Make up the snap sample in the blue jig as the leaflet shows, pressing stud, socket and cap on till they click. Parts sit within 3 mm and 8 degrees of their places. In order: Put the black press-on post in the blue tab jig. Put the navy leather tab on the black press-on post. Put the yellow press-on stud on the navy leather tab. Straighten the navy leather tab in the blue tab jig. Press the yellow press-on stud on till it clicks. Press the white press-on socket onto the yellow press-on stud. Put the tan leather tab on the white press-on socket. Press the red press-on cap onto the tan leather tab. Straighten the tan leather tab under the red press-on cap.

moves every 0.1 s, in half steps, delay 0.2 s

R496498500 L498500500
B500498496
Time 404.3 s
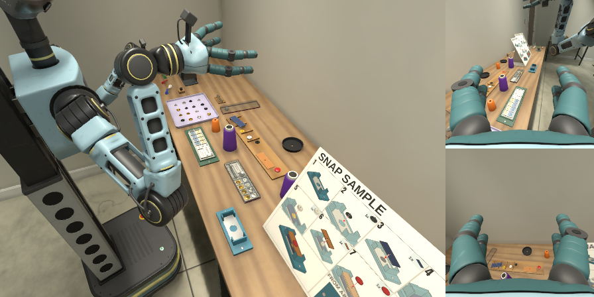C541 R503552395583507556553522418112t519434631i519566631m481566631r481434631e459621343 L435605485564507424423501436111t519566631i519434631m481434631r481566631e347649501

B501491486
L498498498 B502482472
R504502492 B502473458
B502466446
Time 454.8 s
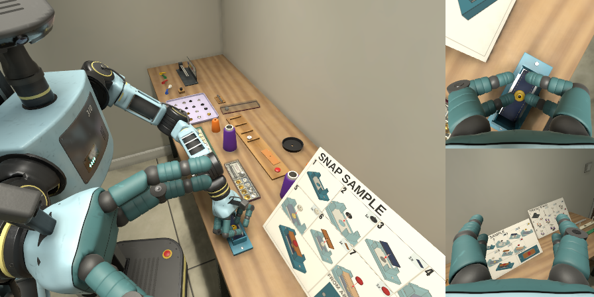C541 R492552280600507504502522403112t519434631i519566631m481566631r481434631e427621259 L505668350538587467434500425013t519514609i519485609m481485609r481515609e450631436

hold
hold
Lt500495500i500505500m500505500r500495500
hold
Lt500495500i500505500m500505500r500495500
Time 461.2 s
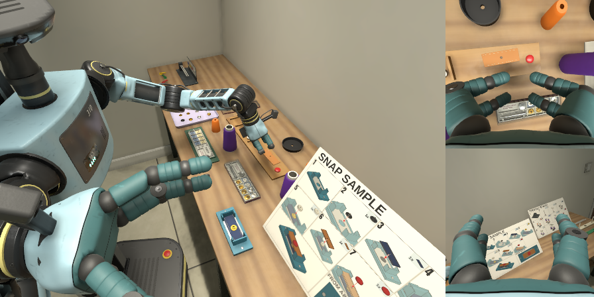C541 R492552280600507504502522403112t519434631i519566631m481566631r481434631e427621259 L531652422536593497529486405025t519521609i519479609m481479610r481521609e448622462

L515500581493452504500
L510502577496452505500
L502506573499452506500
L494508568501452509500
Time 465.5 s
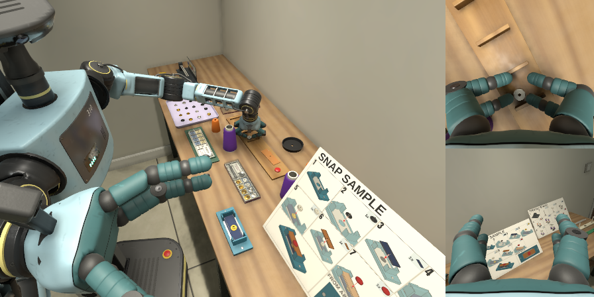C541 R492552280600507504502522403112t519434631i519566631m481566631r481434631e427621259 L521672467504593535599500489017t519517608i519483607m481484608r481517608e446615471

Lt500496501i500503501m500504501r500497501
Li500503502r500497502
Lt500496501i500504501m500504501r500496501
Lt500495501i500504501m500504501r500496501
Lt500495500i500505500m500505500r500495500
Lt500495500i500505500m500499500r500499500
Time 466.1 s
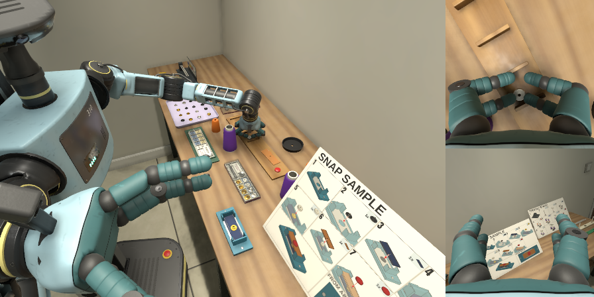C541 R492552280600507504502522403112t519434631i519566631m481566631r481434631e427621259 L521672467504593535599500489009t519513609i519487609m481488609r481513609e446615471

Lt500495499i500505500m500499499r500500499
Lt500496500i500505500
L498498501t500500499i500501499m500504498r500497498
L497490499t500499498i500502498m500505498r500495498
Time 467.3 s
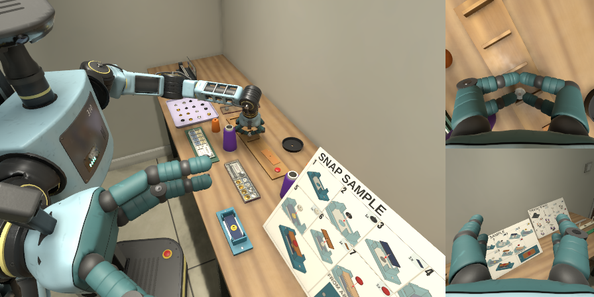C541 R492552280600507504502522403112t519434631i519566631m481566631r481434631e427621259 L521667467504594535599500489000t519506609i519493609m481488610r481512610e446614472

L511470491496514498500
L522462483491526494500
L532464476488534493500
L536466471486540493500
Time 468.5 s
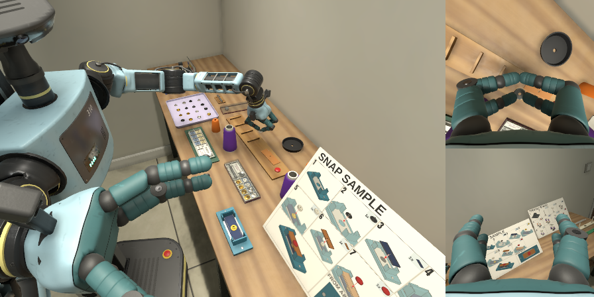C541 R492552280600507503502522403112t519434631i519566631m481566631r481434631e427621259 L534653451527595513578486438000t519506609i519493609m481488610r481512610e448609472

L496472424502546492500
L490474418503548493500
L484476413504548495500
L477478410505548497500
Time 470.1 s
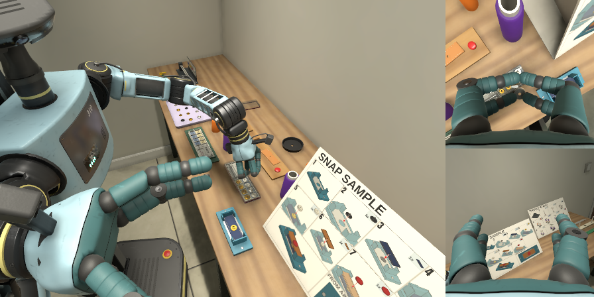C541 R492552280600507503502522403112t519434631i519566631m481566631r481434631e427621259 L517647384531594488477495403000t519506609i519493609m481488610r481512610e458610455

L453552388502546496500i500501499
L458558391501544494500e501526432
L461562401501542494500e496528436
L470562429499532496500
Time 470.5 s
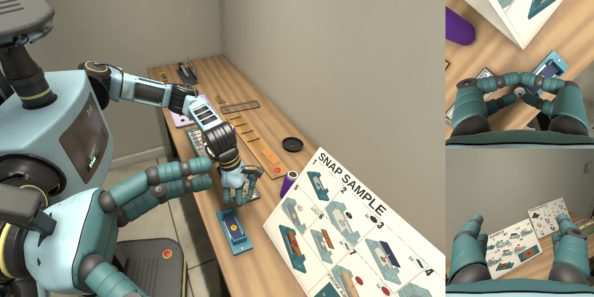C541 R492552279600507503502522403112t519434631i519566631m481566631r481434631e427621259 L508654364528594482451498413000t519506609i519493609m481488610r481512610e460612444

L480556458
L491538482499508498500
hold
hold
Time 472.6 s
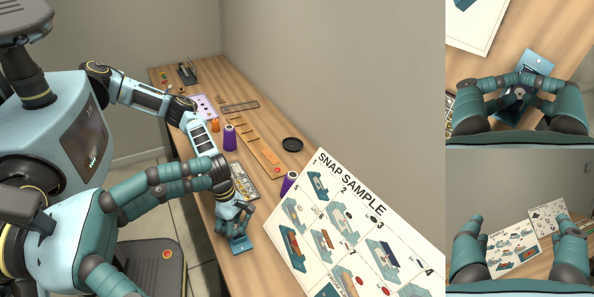C541 R492552280600507504502522403112t519434631i519566631m481566631r481434631e427621259 L504668351527594479436501423000t519506609i519493609m481488610r481512610e459618433

L502522499i500502499
L503524498
L503526498
L505524497
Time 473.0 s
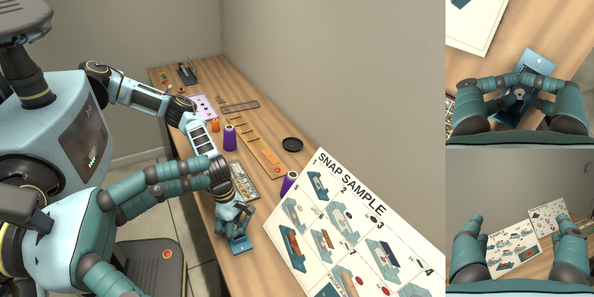C541 R492552280600507504502522403112t519434631i519566631m481566631r481434631e427621259 L504669351527594479436501423000t519506609i519493609m481488609r481512609e459618432

hold
L503524501
L501522502
hold
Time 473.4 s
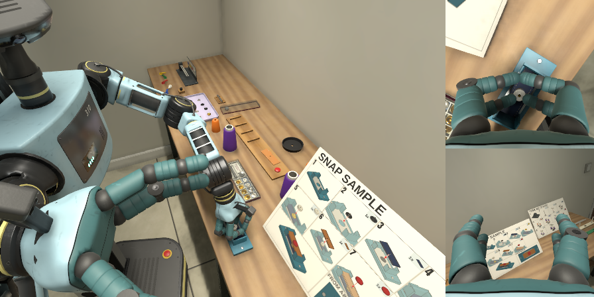C541 R491552280600507504502522403112t519434631i519566631m481566631r481434631e427621259 L504670351526594480436501423000t519506609i519493609m481487607r481512607e459618431

hold
L501516502
L501508502
L499500503
L498496504
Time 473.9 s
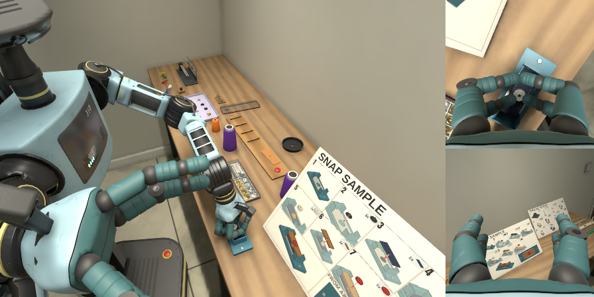C541 R491552280600507503502522403112t519434631i519566631m481566631r481434631e427621259 L504670351526595480436501423000t519506609i519493609m481487607r481512607e459618432

L497496502
hold
hold
hold
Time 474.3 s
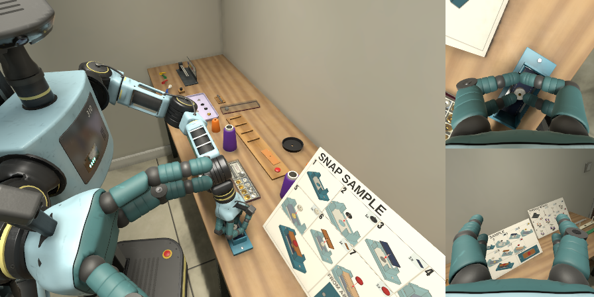C541 R492552279600507504502523403112t519434631i519566631m481566631r481434631e427621259 L504669351526594480436501423000t519506609i519493609m481488609r481512609e459618433

L498500501t500500499i500501499m500504498r500496498
Lt500504500i500497500m500501499r500499499
Lt500508500i500493500m500497499r500503499
Lt500509500i500491500m500496499r500504499
Lm500496500r500504500
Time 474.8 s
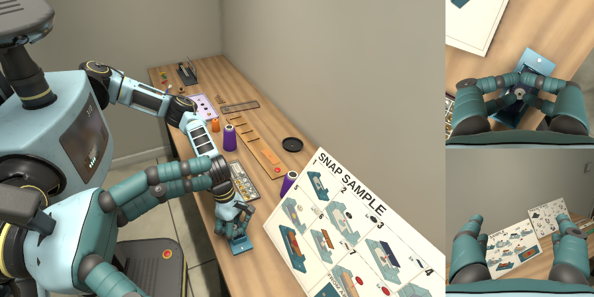C541 R492552280600507504502522403112t519434631i519566631m481566631r481434631e427621259 L504669351526594479436501423000t519508609i519492609m481488610r481512610e459618433

Lt500503500
hold
hold
hold
hold
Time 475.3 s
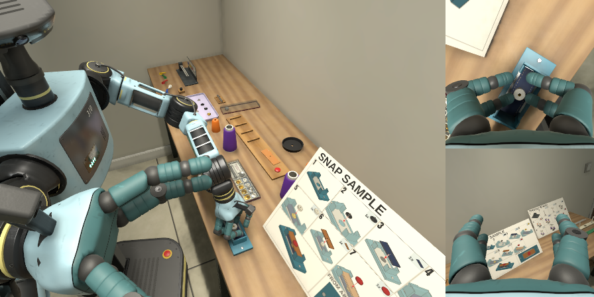C541 R492552280600507504502522403112t519434631i519566631m481566631r481434631e427621259 L504669351527594479436501423015t519516609i519484609m481484609r481516609e459618433

L498490501t500506500i500494500m500494500r500506500
L499478503
L502460511500502500500
L508448523501504497500
L522444555502508496500
L538446587505512492500
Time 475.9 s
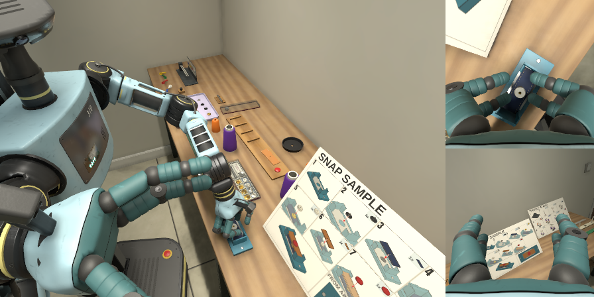C541 R492552279600507504502522403112t519434631i519566631m481566631r481434631e427621259 L505666351527594479436501423026t519521609i519479609m481479609r481521609e460617434

L547454612508514490500
L551462622511516488500e492478579
L554470627516516487500
L554478627518514488500
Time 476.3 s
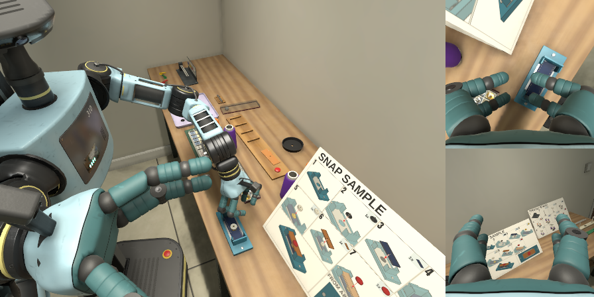C541 R492552280600507504502522403112t519434631i519566631m481566631r481434631e427621259 L510657364529593479432505427027t519522609i519478609m481478609r481522609e460612444

L557486627519514490500
L558494629517516493500
L557504630513518498500
L557512630507518503500
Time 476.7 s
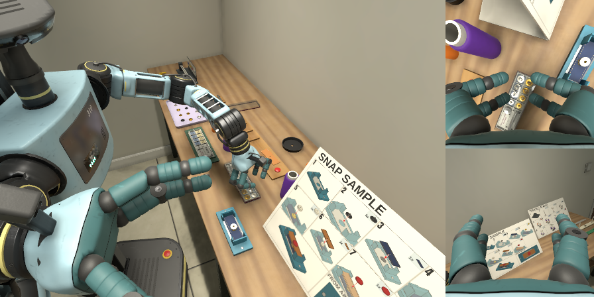C541 R492552280600507504502522403112t519434631i519566631m481566631r481434631e427621259 L520653385534593485426517435027t519522609i519478609m481478609r481522609e458608457

L557520630497520509500
L557528630487522513500
L556536626480524518500
L551542615476522518500
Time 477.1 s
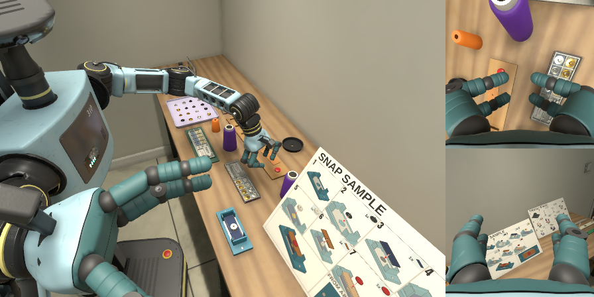C541 R492552280600507504502522403112t519434631i519566631m481566631r481434631e427621259 L530655407531594486419519444027t519522609i519478609m481478609r481522609e455606465

L536548584478516514500
L520550552487510509500
L505536523
L500518507498502501500
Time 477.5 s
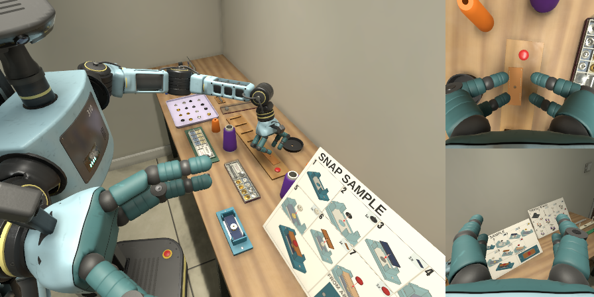C541 R492552280600507504502522403112t519434631i519566631m481566631r481434631e427621259 L539662427518594471411503454027t519522609i519478609m481478609r481522609e455606464

hold
hold
L498500501
hold
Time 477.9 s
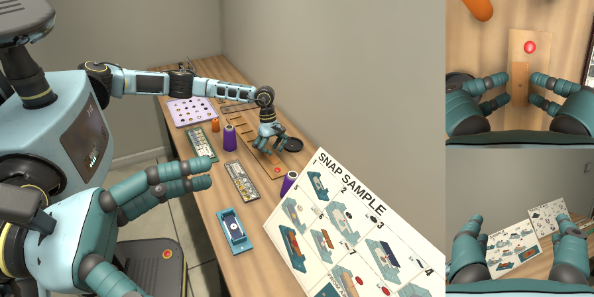C541 R492552280600507503502522403112t519434631i519566631m481566631r481434631e427621259 L540666429515593468410499456027t519522609i519478609m481478609r481522609e456607461

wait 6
L496512501
L496524501
L496532501
L496528501
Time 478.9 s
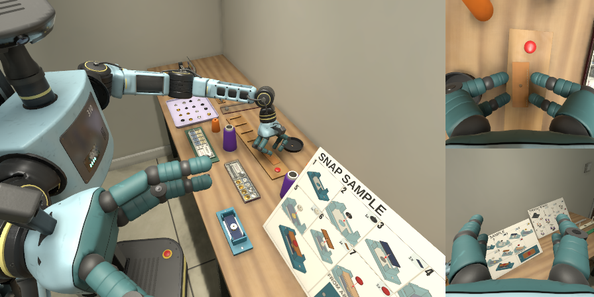C541 R492552280600507504502522403112t519434631i519566631m481566631r481434631e427621259 L540667429516593468410500456027t519522609i519478609m481478609r481522609e456607461

L496520501
hold
hold
hold
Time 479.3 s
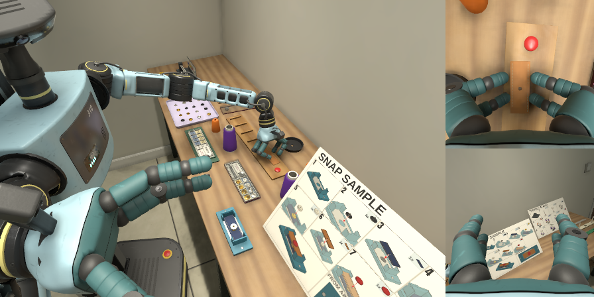C541 R492552280600507504502522403112t519434631i519566631m481566631r481434631e427621259 L540672429515593468410499456027t519522609i519478609m481478609r481522609e456609460

hold
Lt500495500i500505500m500505500r500495500
hold
Lm500505500r500495500
Lt500495500i500505500m500505500r500495500
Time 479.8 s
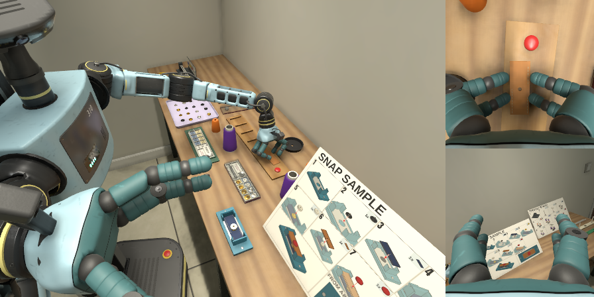C541 R492552280600507504502522403112t519434631i519566631m481566631r481434631e427621259 L540672429516593468410500456024t519520609i519479609m481479609r481520609e456609460

Lt500495500i500505500m500501500r500499500
Li500505500m500500499r500500499
Lt500495500i500505500m500500499r500500499
Lt500495500i500505500
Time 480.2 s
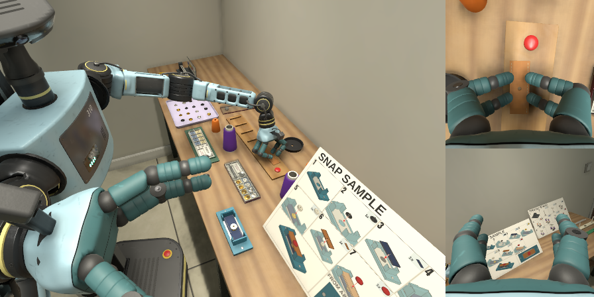C541 R492552280600507504502522403112t519434631i519566631m481566631r481434631e427621259 L540672429516593468410500456012t519514609i519485609m481482610r481518610e456609460

Li500505500
Lt500495500i500505500
Lt500495500i500505500
Li500505500
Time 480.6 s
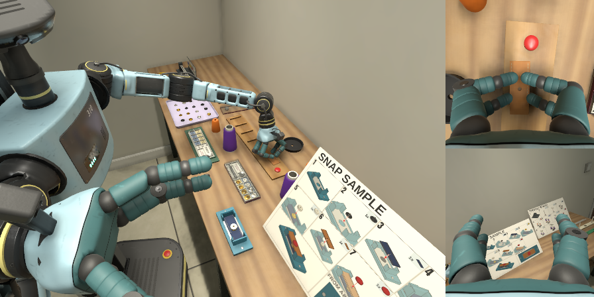C541 R492552280600507504502522403112t519434631i519566631m481566631r481434631e427621259 L540672429516593468410500456001t519508609i519491609m481481609r481518609e456609460

Lt500500499i500501499m500503499r500497499
Li500501498
L498498501t500499499i500503498m500505499r500495499
L498492501t500498499i500503498
L498486501
L498476501
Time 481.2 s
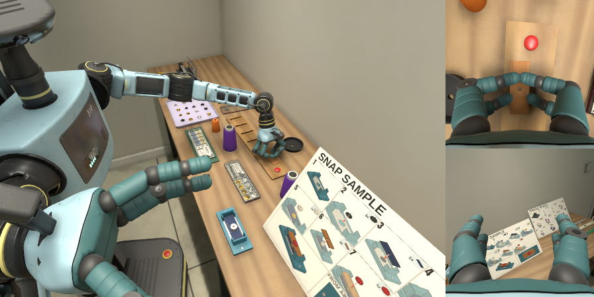C541 R492552280600507504502522403112t519434631i519566631m481566631r481434631e427621259 L540672429516593468410500456000t519507609i519493609m481482609r481518609e456609460

L497472499
L497478499
hold
hold
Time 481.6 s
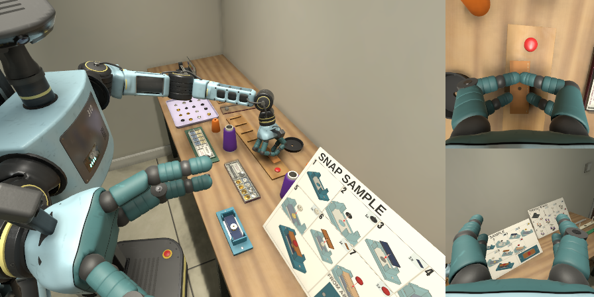C541 R492552280600507504502522403112t519434631i519566631m481566631r481434631e427621259 L540669429516593468410500456000t519506609i519493609m481482610r481518610e456608461

hold
L491482487504500495500t500499499i500502498
L482464469511500491500
L465452439519498485500
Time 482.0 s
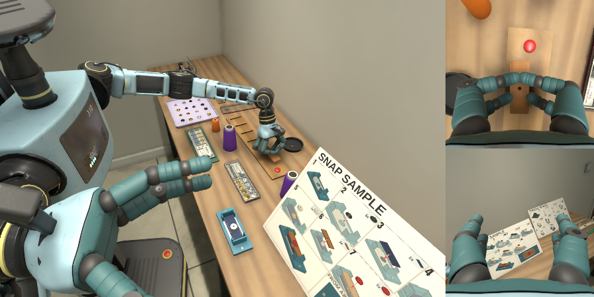C541 R492552280600507504502522403112t519434631i519566631m481566631r481434631e427621259 L540668429516593468410500456000t519506609i519493609m481482610r481518610e456608461

L451448410526498481500i500501499
L440450391526498478500e495496510
L437456381522500479500
L436464380515502483500
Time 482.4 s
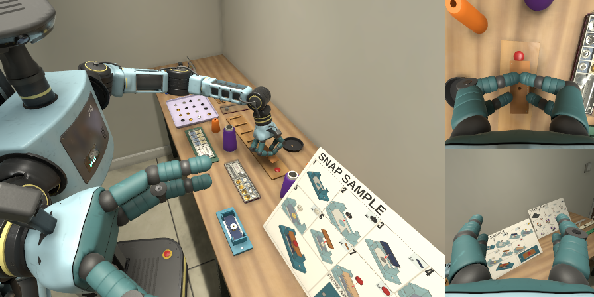C541 R492552280600507504502522403112t519434631i519566631m481566631r481434631e427621259 L536661421523595477411511455000t519506609i519493609m481482610r481518610e454606466

L436470377508502487500
L436478377501504494500
L436484377496506501500
L436492380488508508500
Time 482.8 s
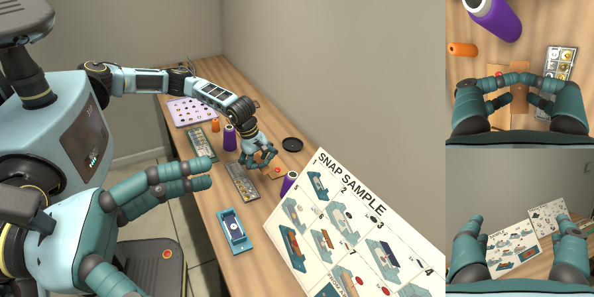C541 R492552280600507503502522403112t519434631i519566631m481566631r481434631e427621259 L525655400534593488413526458000t519506608i519493609m481482610r481518610e455606464

L437500379484508513500
L438510380480508518500
L438518380480510520500
L440526386479510523500
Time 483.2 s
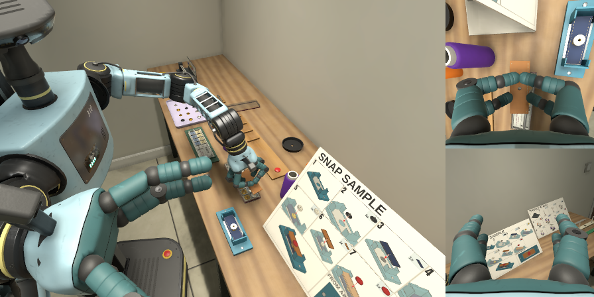C541 R492552279600507503502522403112t519434631i519566631m481566631r481434631e427621259 L515653379531593483411522460000t519506608i519493609m481482610r481518610e459607455

L443532394481510522500
L458540422487506516500
L473544451490504511500
L486534478
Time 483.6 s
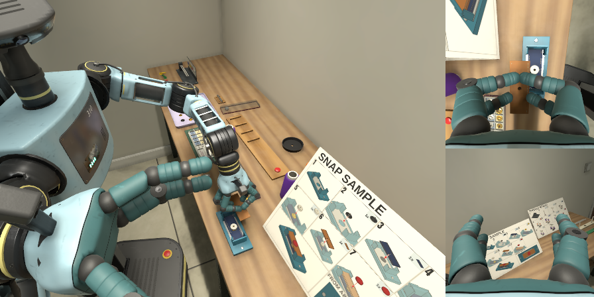C541 R492552279600507503502522403112t519434631i519566631m481566631r481434631e427621259 L504657359518594471407506463000t519506608i519493609m481482610r481518610e461611443

hold
hold
hold
hold
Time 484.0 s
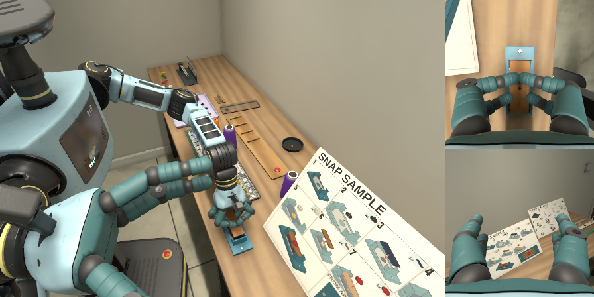C541 R492552280600507503502522403112t519434631i519566631m481566631r481434631e427621259 L501663352512594467406500465000t519506608i519493609m481482610r481518610e460615439

hold
L499498503
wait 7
L499510503
L499520503501500502500
L499526503
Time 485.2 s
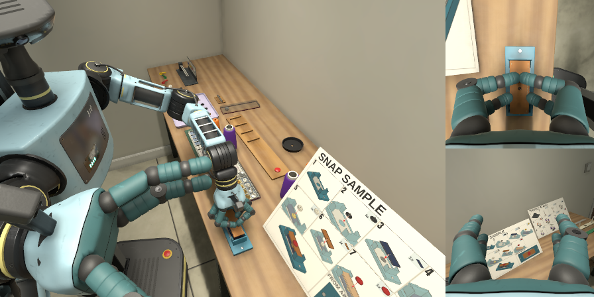C541 R492552280600507504502522403112t519434631i519566631m481566631r481434631e427621259 L501663352513593467406500465000t519506608i519493609m481482610r481518610e460615439

L498522501
L498514501
hold
hold
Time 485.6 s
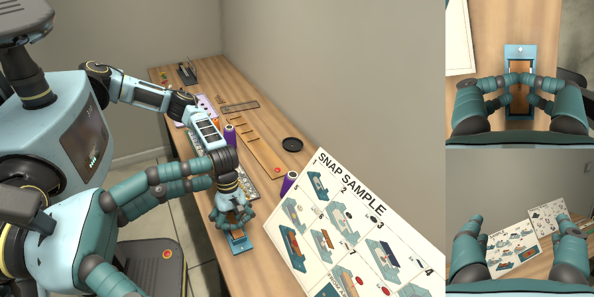C541 R492552280600507504502522403112t519434631i519566631m481566631r481434631e427621259 L501667352512594467406499465000t519506608i519493609m481482610r481518610e460616438

hold
Lt500500499
Lt500504500i500497500m500502498r500498498
Lt500511501i500490501m500499499r500501499
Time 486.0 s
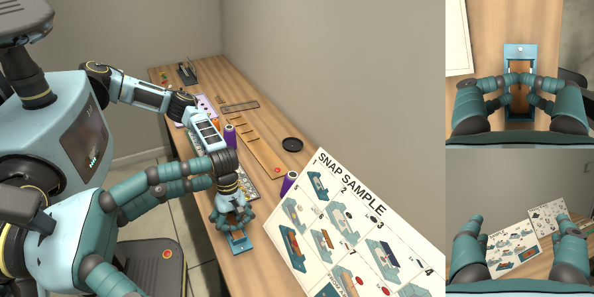C541 R492552280600507504502522403112t519434631i519566631m481566631r481434631e427621259 L501668352512594467406499465000t519506608i519493609m481482610r481518610e459616438

Lt500515501i500485501m500496499r500504499
hold
Li500492500
hold
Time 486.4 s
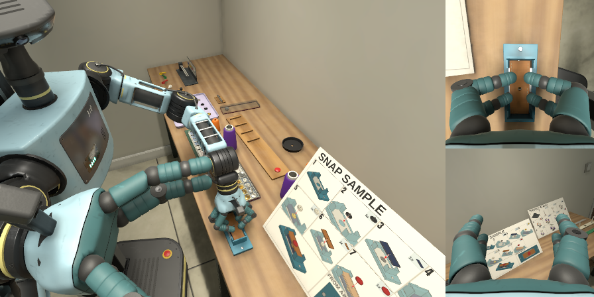C541 R492552280600507504502522403112t519434631i519566631m481566631r481434631e427621259 L501668352512594467406499465008t519513609i519488609m481482609r481518610e459616438

hold
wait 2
L497490502t500499500i500501500m500501500r500499500
L498480504
L504462509501498497500
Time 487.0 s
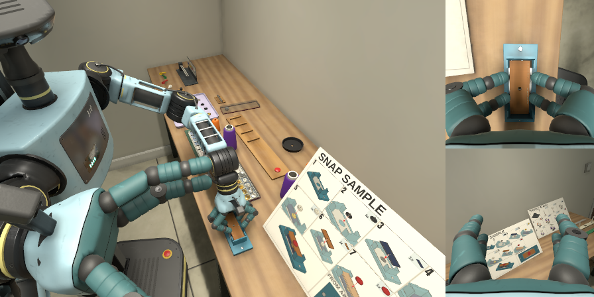C541 R492552280600507504502522403112t519434631i519566631m481566631r481434631e427621259 L501668352512594467406499465028t519522609i519478609m481478609r481522609e459616438

L512448518504496495500e505484508
L532444546508488490500
L554448575510480486500
L566458600512474482500
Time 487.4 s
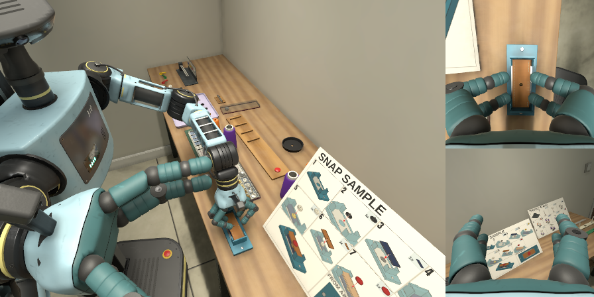C541 R492552280600507504502522403112t519434631i519566631m481566631r481434631e427621259 L502663353513594468407501464026t519521609i519479609m481479609r481521609e460614440

L571468612512470482500
L569478617510470486500
L571486619508472490500
L573496619505474497500
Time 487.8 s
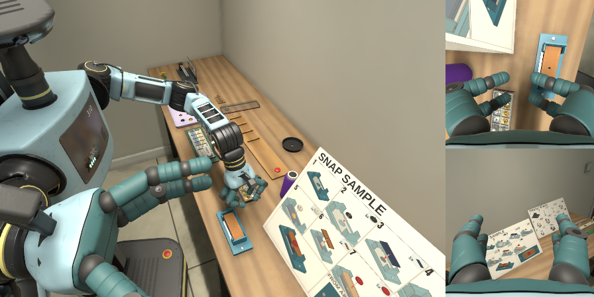C541 R492552280600507504502522403112t519434631i519566631m481566631r481434631e427621259 L513655368525594477413512452026t519521609i519479609m481479609r481521609e460610447

L575506618499474503500
L580518615495476508500
L586528609490478511500
L591536598487480513500
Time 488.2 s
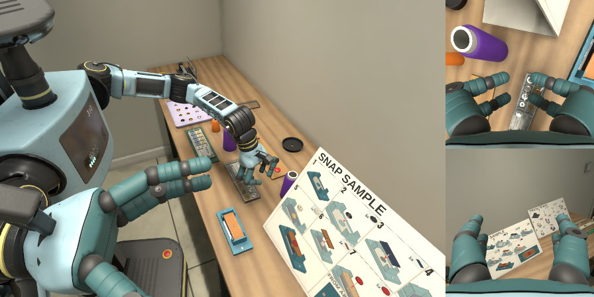C541 R492552280600507504502522403112t519434631i519566631m481566631r481434631e427621259 L526654388531594484422515439026t519521609i519479609m481479609r481521609e459607456

L587542586487482516500
L567548562490486511500
L541548537494492506500
L516536518497496502500
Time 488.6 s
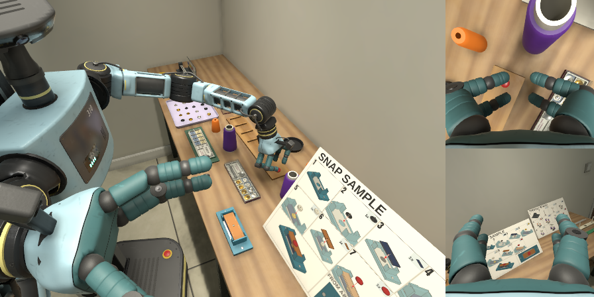C541 R492552280600507503502522403112t519434631i519566631m481566631r481434631e427621259 L541660406525595481430504429026t519521609i519479609m481479609r481521609e460607453

hold
hold
hold
hold
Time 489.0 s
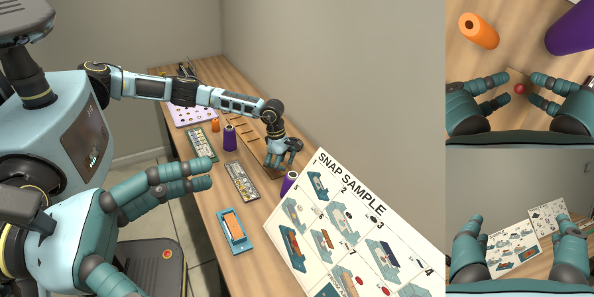C541 R492552279600507503502522403112t519434631i519566631m481566631r481434631e427621259 L546667410522595479432500427026t519521609i519479609m481479609r481521609e462607447

hold
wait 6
L500512500t500499499i500502499m500501499r500498499
L500526500499498498500t500497499i500505498m500504498r500496498
L500532500t500499499i500502499m500501499r500498499
